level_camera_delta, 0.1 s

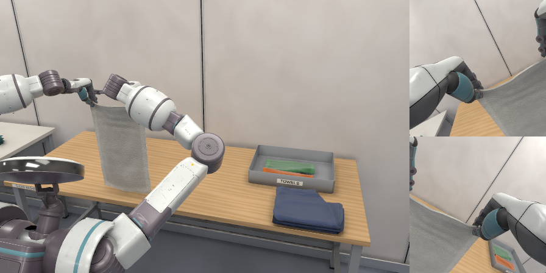R -315 501 1531, 10 88 46, 25 -47 85, 0, tips 22 46 154, 29 64 155, 6 63 154. L -534 498 1592, 19 88 43, -26 47 -84, 0, tips 22 -47 154, 31 -64 155, 6 -61 154. Base. Camera 1799, -1 40 92, 100 2 0

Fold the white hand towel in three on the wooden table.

R500500500500500500501t502522492i499485494m501494498 L500500500t501479493i498516494m501505498 B500500500
